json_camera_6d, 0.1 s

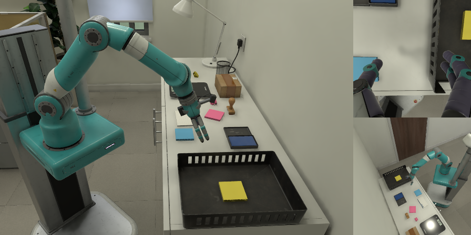R 87 44 937, 37 79 49, 11 49 -87, 90, tips 0 -53 122, 10 52 123, -10 51 123. Camera 1460, 1 -84 -54
{"arm": {"position": [0.087, 0.044, 0.937], "rotation": [0.920, -0.379, -0.095, 0.111, 0.486, -0.867], "gripper": 0.090, "thumb": [0.000, -0.053, 0.122], "index": [0.010, 0.052, 0.123], "middle": [-0.010, 0.051, 0.123]}}

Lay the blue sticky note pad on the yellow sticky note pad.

{"arm": {"position": [0.064, 0.023, 0.979], "rotation": [0.920, -0.380, -0.090, 0.119, 0.493, -0.862], "gripper": 0.090, "thumb": [0.000, -0.053, 0.122], "index": [0.010, 0.052, 0.123], "middle": [-0.010, 0.052, 0.123]}}
